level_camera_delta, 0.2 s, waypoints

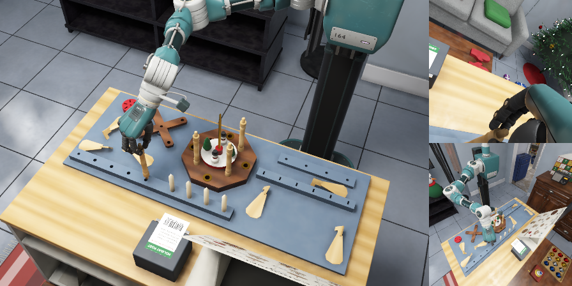R -191 963 767, -1 100 1, -70 0 -72, 10, tips 15 34 124, 24 58 125, 6 60 126, -10 40 61, -21 39 55. Base. Camera 1948, 1 78 63, 100 -1 0

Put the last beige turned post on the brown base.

R524484519500501501490t501514496i499493498m500492497r500501497l501500499 B500500500
